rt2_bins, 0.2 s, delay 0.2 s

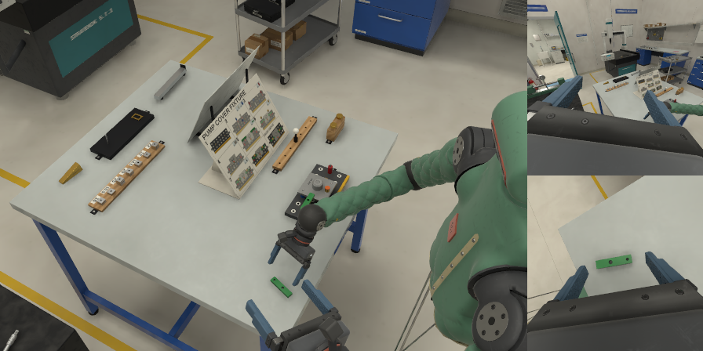R 577 -128 71, 36 47 -81, 79 -62 0, 102. L 527 308 692, 65 -76 -7, -74 -61 -30, 110. Base. Camera 468 743 1491, 12 -66 -74, -99 -15 -3

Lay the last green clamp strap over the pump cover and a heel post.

0 128 129 124 128 128 127 18 128 127 128 128 128 128 0 128 128 128
